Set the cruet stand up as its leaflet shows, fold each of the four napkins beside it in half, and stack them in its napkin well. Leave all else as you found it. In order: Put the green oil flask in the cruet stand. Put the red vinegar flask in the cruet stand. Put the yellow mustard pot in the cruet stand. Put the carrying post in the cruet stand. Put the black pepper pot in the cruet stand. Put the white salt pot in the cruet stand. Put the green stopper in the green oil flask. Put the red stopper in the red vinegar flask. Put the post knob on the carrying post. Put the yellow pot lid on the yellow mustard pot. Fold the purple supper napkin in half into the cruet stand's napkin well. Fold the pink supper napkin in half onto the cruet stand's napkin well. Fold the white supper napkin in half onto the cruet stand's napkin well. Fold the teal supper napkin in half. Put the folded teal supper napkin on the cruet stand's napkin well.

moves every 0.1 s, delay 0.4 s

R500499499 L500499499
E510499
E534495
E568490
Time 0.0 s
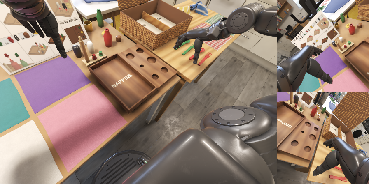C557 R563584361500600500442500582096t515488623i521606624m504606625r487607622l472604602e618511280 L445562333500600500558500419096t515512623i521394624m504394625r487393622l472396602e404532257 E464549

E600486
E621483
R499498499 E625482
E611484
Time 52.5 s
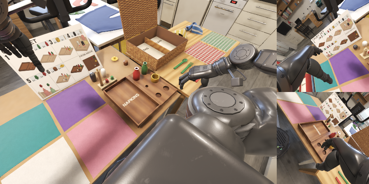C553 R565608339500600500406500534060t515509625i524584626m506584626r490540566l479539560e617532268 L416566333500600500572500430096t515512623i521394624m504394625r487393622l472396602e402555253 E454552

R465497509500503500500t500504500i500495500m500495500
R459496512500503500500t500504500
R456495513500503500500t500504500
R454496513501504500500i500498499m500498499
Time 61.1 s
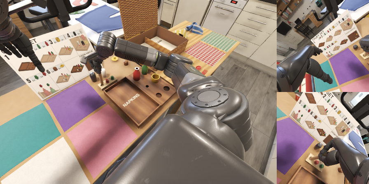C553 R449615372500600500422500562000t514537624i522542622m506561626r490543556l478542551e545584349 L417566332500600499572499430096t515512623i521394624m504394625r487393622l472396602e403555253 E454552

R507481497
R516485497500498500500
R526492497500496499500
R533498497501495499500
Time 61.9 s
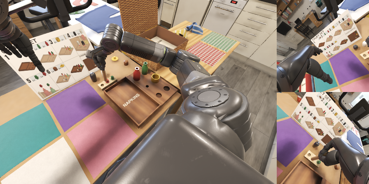C553 R458607371500600501419500559000t515537624i522542622m505561626r490543556l478542551e551580349 L417566332500600499572499430096t515512623i521394624m504394625r487393622l472396602e403555253 E454552

R534500497501495499500
R534500497500495500500
R534499497500495500500
R534499497501495500500
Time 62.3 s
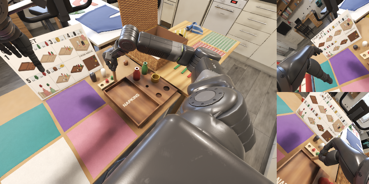C553 R472608371500600503415499553000t515537624i522542622m505561626r490543556l478542551e567575347 L417566332500600499572499430096t515512623i521394624m504394625r487393622l472396602e403555253 E454552

R534499497501495499500
R535500497501495499500
R535500497501495500500
R534499497501495500500
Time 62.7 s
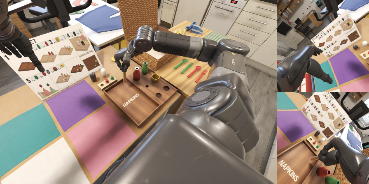C553 R486608370500600503412499547000t515537624i522542622m505561626r490543556l478542551e582564342 L416566332500600499572499430096t515512623i521394624m504394625r487393622l472396602e403555253 E454552

R534499497501495500500
R534500497501495500500e511466479
R534501497501495500500
R527505498501496499500t509538480
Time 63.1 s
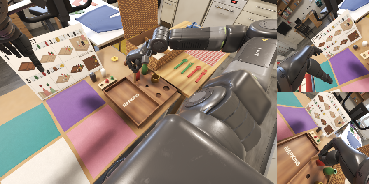C553 R502609369501600506408498539000t515537624i522542622m505561626r490543556l478542551e595540332 L416566332500600499572499430096t515512623i521394624m504394625r487393622l472396602e403555253 E454552

R518512499
R509515500
R504515500
R501510499
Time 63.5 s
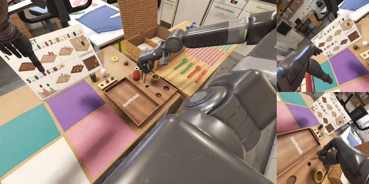C553 R515610369500600507406498534000t515537624i522542622m505561626r490543556l478542551e598529325 L416566332500600499572500430096t515512623i521394624m504394625r487393622l472396602e403555253 E454552

R500504499
hold
hold
hold
